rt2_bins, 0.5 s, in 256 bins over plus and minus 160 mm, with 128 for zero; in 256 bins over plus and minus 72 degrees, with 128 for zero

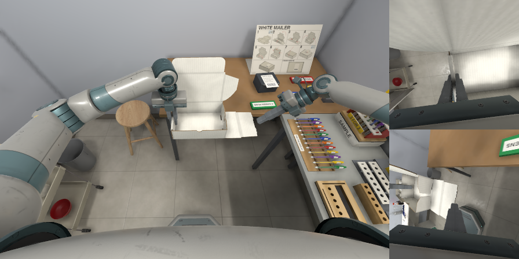R 573 -307 943, 1 65 -76, 2 -76 -65, 0. L 571 85 945, 0 0 -100, 1 -100 0, 9. Base. Head -1 56. Camera 127 -3 1537, 56 -1 -83, -1 -100 0

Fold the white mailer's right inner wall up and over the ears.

0 129 118 125 132 129 127 254 128 128 128 128 128 128 242 128 128 128 128 128
